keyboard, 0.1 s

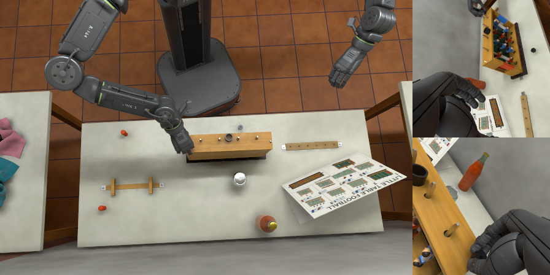R -69 1079 211, 3 100 4, 47 2 -88, 10, tips 13 28 104, 18 47 106, 3 54 106, -11 42 102, -23 44 92. L 442 956 415, 21 94 -27, 78 0 62, 50, tips 13 -8 105, 18 -71 105, 3 -71 105, -11 -71 102, -23 -73 92. Base. Camera 1946, 0 98 21, 100 0 0

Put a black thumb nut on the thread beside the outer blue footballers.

R> z2 thumb 0 -2 0 index 0 1 0 middle 0 1 0 ring 0 2 0 little 0 2 0
